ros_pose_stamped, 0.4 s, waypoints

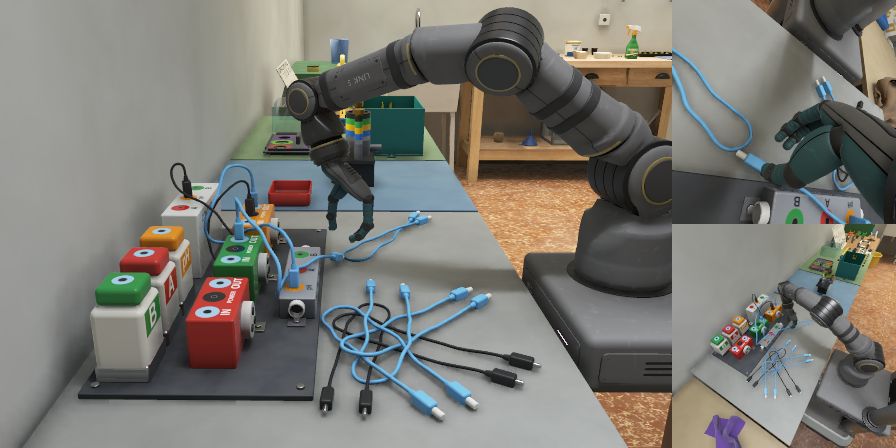R 466 -114 63, 23 -7 -97, -86 46 -24, 29, tips 13 18 104, 18 60 105, 3 60 105. Base. Camera 476 863 415, 0 -94 -33, -100 -1 0
pose: {position: {x: 0.4664, y: -0.1138, z: 0.0631}, orientation: {x: -0.514, y: 0.849, z: -0.089, w: 0.084}}
gripper: {position: 0.0291}
thumb: {thumb_x: 0.0128, thumb_y: 0.0185, thumb_z: 0.1040}
index: {index_x: 0.0179, index_y: 0.0601, index_z: 0.1052}
middle: {middle_x: 0.0031, middle_y: 0.0602, middle_z: 0.1051}
base: {forward: 0.0000, left: 0.0000, turn_left: 0.000}

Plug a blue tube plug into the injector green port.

pose: {position: {x: 0.4814, y: -0.1061, z: 0.0254}, orientation: {x: -0.518, y: 0.847, z: -0.096, w: 0.076}}
gripper: {position: 0.0294}
thumb: {thumb_x: 0.0129, thumb_y: 0.0183, thumb_z: 0.1041}
index: {index_x: 0.0180, index_y: 0.0600, index_z: 0.1053}
